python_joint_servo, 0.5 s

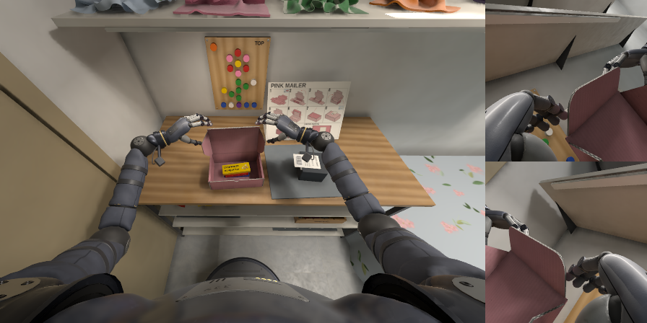R joints 30 26 -23 80 115 -47 -77, 624 -89 995, 37 71 -60, 28 53 80, 83, tips 15 -2 124, 21 96 125, 4 95 125, -13 96 122, -28 97 106. L joints 23 23 -6 82 105 -57 -74, 615 158 995, 42 -68 -60, -32 51 -80, 83, tips 15 2 124, 21 -96 125, 5 -96 125, -13 -96 122, -28 -97 106. Torso joints 746. Base. Head 0 53. Camera 125 0 1450, 61 0 -80, 0 -100 0
right.servo_j([0.524, 0.456, -0.408, 1.388, 2.005, -0.821, -1.347])
right.gripper.move(0.083)
right.move_thumb(0.015, -0.002, 0.124)
right.move_index(0.021, 0.096, 0.125)
right.move_middle(0.004, 0.095, 0.125)
right.move_ring(-0.013, 0.096, 0.122)
right.move_little(-0.028, 0.097, 0.106)
left.servo_j([0.402, 0.409, -0.099, 1.433, 1.839, -0.999, -1.286])
left.gripper.move(0.083)
left.move_thumb(0.015, 0.002, 0.124)
left.move_index(0.021, -0.096, 0.125)
left.move_middle(0.005, -0.096, 0.125)
left.move_ring(-0.013, -0.096, 0.122)
left.move_little(-0.028, -0.097, 0.106)
torso.move(0.746)
base.move(0.000, 0.000, 0.000)
head.move(0.000, 0.919)

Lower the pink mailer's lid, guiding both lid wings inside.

right.servo_j([0.583, 0.499, -0.558, 1.474, 1.853, -0.704, -1.138])
right.move_index(0.021, 0.097, 0.125)
left.servo_j([0.365, 0.449, -0.195, 1.605, 1.627, -0.840, -1.034])
left.move_thumb(0.015, 0.002, 0.125)
left.move_index(0.021, -0.096, 0.126)
left.move_middle(0.004, -0.096, 0.125)
torso.move(0.745)
